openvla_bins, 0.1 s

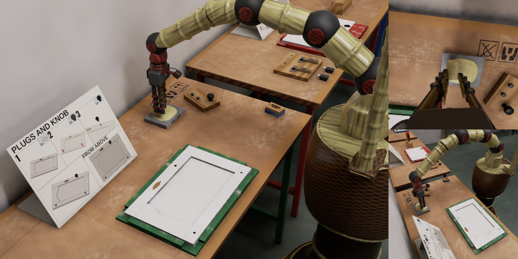R -131 -93 2002, 2 80 60, 38 -56 74, 27. Base. Camera 1189, -1 -80 -60

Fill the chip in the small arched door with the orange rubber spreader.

129 137 113 128 130 130 34 128 128 128
